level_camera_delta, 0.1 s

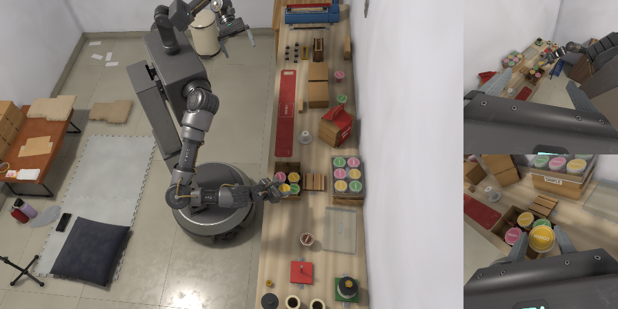R 38 1522 863, 65 62 44, 56 0 -83, 53. L -105 1082 1293, 32 50 -81, -95 11 -30, 110. Camera 2461, -11 81 57, 99 13 0

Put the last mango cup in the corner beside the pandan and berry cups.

R484502535500492500497 L500500500
